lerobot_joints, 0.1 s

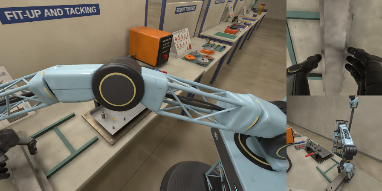R joints 0 70 16 41 -16 71 -43, 984 91 852, -1 0 -100, 58 81 -1, 79, tips 0 -52 176, 30 49 178, 0 50 178, -30 49 178. Torso joints 477. Base. Camera 472 284 1433, 4 -77 -64, -99 -10 5
{"j1.pos": -0.5, "j2.pos": 70.4, "j3.pos": 15.7, "j4.pos": 40.6, "j5.pos": -15.9, "j6.pos": 70.9, "j7.pos": -43.2, "grip.pos": 52, "thumb_x.pos": 0.0, "thumb_y.pos": -52.3, "thumb_z.pos": 176.1, "index_x.pos": 30.3, "index_y.pos": 48.6, "index_z.pos": 178.0, "middle_x.pos": 0.0, "middle_y.pos": 49.6, "middle_z.pos": 178.4, "ring_x.pos": -30.3, "ring_y.pos": 48.6, "ring_z.pos": 178.1, "t1.pos": 476.6, "forward.pos": 0.0, "left.pos": 0.0, "turn_left.pos": 0.0}

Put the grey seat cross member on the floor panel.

{"j1.pos": -0.4, "j2.pos": 70.4, "j3.pos": 15.7, "j4.pos": 41.0, "j5.pos": -15.9, "j6.pos": 70.3, "j7.pos": -43.2, "grip.pos": 41, "thumb_x.pos": 0.0, "thumb_y.pos": -45.3, "thumb_z.pos": 176.1, "index_x.pos": 30.3, "index_y.pos": 36.6, "index_z.pos": 178.0, "middle_x.pos": 0.0, "middle_y.pos": 38.6, "middle_z.pos": 178.4, "ring_x.pos": -30.3, "ring_y.pos": 37.5, "ring_z.pos": 178.1, "t1.pos": 476.7, "forward.pos": 0.0, "left.pos": 0.0, "turn_left.pos": 0.0}
